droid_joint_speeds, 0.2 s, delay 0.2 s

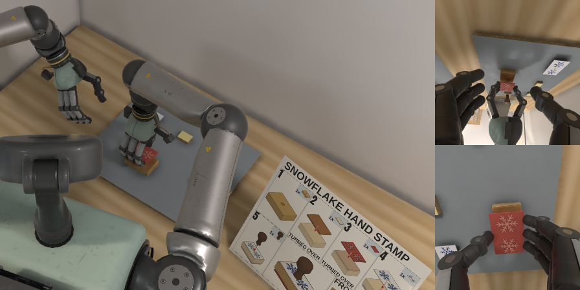R joints 107 0 -113 76 -71 22 0, 563 28 74, -1 0 -100, -97 24 1, 43, tips 0 -30 145, 23 31 146, 0 30 147, -23 30 147. L joints 113 43 -119 85 -55 46 -49, 588 185 145, -10 -56 -82, 98 -19 1, 69, tips 0 44 145, 23 -43 146, 0 -42 147, -23 -42 147. Torso joints 648. Base. Camera -543 -383 1603, 61 12 -78, 32 -94 10

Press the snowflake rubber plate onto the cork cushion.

[-0.09, -0.02, -0.03, -0.01, 0.06, -0.08, 0.02, 0.78, 0.000, 0.000, 0.000, 0.000, 0.000, 0.000, 0.000, 0.000, 0.000, 0.000, 0.000, 0.000, 0.00, 0.00, 0.00, 0.01, 0.00, 0.00, 0.00, 0.46, 0.000, 0.000, 0.000, 0.000, 0.000, 0.000, 0.000, 0.000, 0.000, 0.000, 0.000, 0.000, 0.000, 0.000, 0.000, 0.00]
